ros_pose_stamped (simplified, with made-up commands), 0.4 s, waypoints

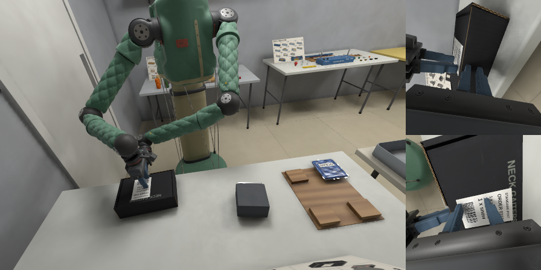R 647 -383 89, 5 10 -99, 99 -11 3, 46. L 571 -393 54, 94 -11 -34, -33 4 -94, 12. Base. Camera 1259 -244 709, -79 19 -58, 28 96 -8
right_pose: {position: {x: 0.6474, y: -0.3833, z: 0.0887}, orientation: {x: -0.744, y: -0.666, z: -0.051, w: 0.023}}
right_gripper: {position: 0.0455}
left_pose: {position: {x: 0.5713, y: -0.3931, z: 0.0543}, orientation: {x: -0.543, y: 0.611, z: -0.429, w: 0.385}}
left_gripper: {position: 0.0122}
base: {forward: 0.0000, left: 0.0000, turn_left: 0.000}

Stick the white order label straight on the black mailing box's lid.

right_pose: {position: {x: 0.6887, y: -0.4081, z: 0.0866}, orientation: {x: -0.744, y: -0.665, z: -0.051, w: 0.024}}
left_pose: {position: {x: 0.5714, y: -0.3930, z: 0.0535}, orientation: {x: -0.544, y: 0.611, z: -0.429, w: 0.384}}
base: {forward: -0.0001, left: -0.0001, turn_left: -0.001}
